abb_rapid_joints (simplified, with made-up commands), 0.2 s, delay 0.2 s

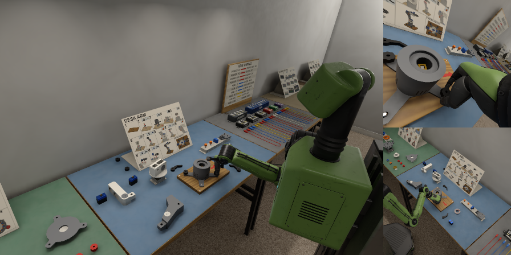R joints -1 34 116 -99 69, 423 -395 41, 0 0 -100, 44 -90 0, 14, tips 15 26 125, 16 66 126, 6 45 69, -10 42 61. Torso joints 700. Base. Camera 156 584 826, 36 -81 -46, -90 -43 6
MoveAbsJ [-1.2,34.5,115.8,-99.4,69.4], v10, fine, tool0;
g_MoveTo 14.2;
Set_thumb [15.1,26.2,124.7];
Set_index [15.5,65.6,125.7];
Set_middle [6.4,45.2,68.8];
Set_ring [-9.9,42.3,61.4];
Set_torso [699.6];
Set_base [0.0,0.0,0.0];

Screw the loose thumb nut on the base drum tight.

MoveAbsJ [-1.1,34.5,115.8,-99.4,69.4], v10, fine, tool0;
g_MoveTo 8.6;
Set_thumb [-1.6,31.7,124.3];
Set_index [31.0,60.9,125.2];
Set_middle [6.4,45.2,68.0];
Set_ring [-9.8,42.3,60.8];
